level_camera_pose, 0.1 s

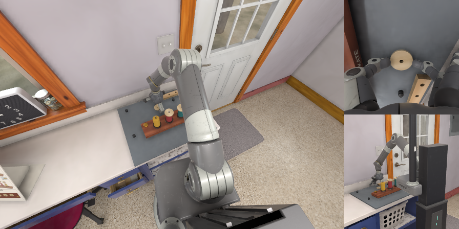R -114 861 664, -1 100 2, -50 -3 86, 53, tips 0 -39 162, 30 125 156, 0 37 164, -30 124 157. Base. Head -15 56. Camera 1661, 0 82 57, 100 0 0
R472715416499600502450497586053t500500500i500500500m500500500r500500500 B500500500 E500500

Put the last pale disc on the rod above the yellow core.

R472715416499600502450497586049m500495496 E501500
